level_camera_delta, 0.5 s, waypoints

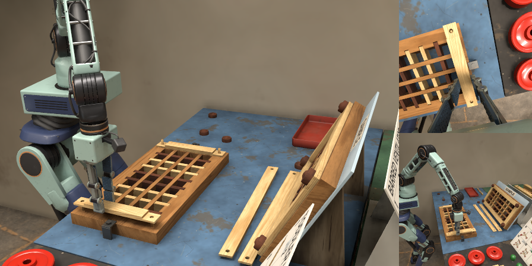R -251 583 1001, 0 100 0, -41 0 -91, 31. Base. Camera 658, -1 38 92, 100 3 0

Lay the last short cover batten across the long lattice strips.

R499513497500500500469
